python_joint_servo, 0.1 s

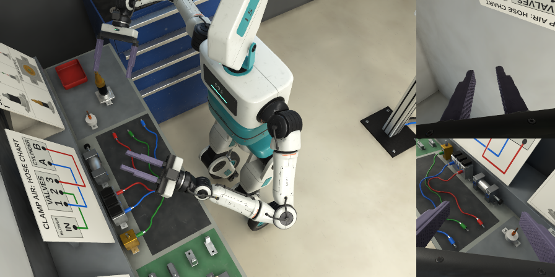R joints 106 104 -78 124 -61 63 -18, 410 -324 271, 62 52 -59, 64 -77 0, 120. L joints 30 40 -30 119 19 -2 48, 549 81 336, 63 -64 43, 76 63 -18, 36. Torso joints 360. Base. Camera 651 733 1463, -27 -44 -86, -83 56 -2
right.servo_j([1.844, 1.820, -1.354, 2.173, -1.062, 1.096, -0.307])
right.gripper.move(0.120)
left.servo_j([0.518, 0.700, -0.525, 2.076, 0.325, -0.028, 0.833])
left.gripper.move(0.036)
torso.move(0.360)
base.move(0.000, 0.000, 0.000)

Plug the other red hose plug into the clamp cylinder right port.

right.servo_j([1.844, 1.819, -1.355, 2.172, -1.061, 1.095, -0.309])
left.servo_j([0.632, 0.658, -0.623, 2.005, 0.080, 0.146, 0.584])
